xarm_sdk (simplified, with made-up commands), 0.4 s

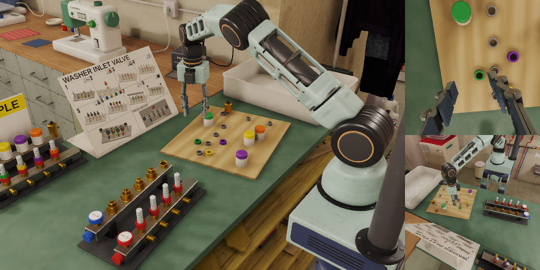R 637 -162 130, 0 -4 -100, -93 -37 1, 55. Base. Camera -152 758 765, 54 -66 -52, -78 -63 -1
arm.set_servo_cartesian([637.3, -162.0, 129.6, 179.5, -2.0, -68.2])
arm.set_gripper_position(336)
base.move(0.0, 0.0, 0.0)

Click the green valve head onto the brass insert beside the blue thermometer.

arm.set_servo_cartesian([664.0, -255.6, 113.5, 179.7, -3.0, -66.3])
